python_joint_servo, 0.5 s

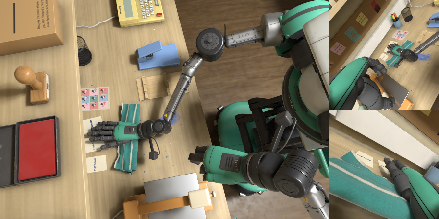R joints 95 10 -104 62 10 -54 110, 774 -5 719, 52 7 -85, 84 -21 49, 29, tips 56 104 74, 26 143 97, 5 154 102, -17 145 97, -40 123 85. L joints 137 63 -81 118 98 -82 34, 480 160 1047, 0 0 -100, -91 42 0, 60, tips 15 -9 124, 24 -84 125, 6 -84 125, -10 -41 66, -21 -39 59. Torso joints 119. Base. Camera 613 224 1651, -5 -34 -94, -99 15 0
right.servo_j([1.653, 0.171, -1.818, 1.077, 0.175, -0.945, 1.921])
right.gripper.move(0.029)
right.move_thumb(0.056, 0.104, 0.074)
right.move_index(0.026, 0.143, 0.097)
right.move_middle(0.005, 0.154, 0.102)
right.move_ring(-0.017, 0.145, 0.097)
right.move_little(-0.040, 0.123, 0.085)
left.servo_j([2.388, 1.104, -1.421, 2.064, 1.718, -1.439, 0.598])
left.gripper.move(0.060)
left.move_thumb(0.015, -0.009, 0.124)
left.move_index(0.024, -0.084, 0.125)
left.move_middle(0.006, -0.084, 0.125)
left.move_ring(-0.010, -0.041, 0.066)
left.move_little(-0.021, -0.039, 0.059)
torso.move(0.119)
base.move(0.000, 0.000, 0.000)

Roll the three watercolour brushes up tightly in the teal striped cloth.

right.servo_j([1.648, 0.188, -1.818, 1.121, 0.154, -0.974, 1.938])
right.gripper.move(0.030)
right.move_thumb(0.056, 0.104, 0.075)
right.move_ring(-0.018, 0.145, 0.097)
left.servo_j([2.388, 1.103, -1.421, 2.062, 1.718, -1.439, 0.597])
left.move_index(0.024, -0.085, 0.125)
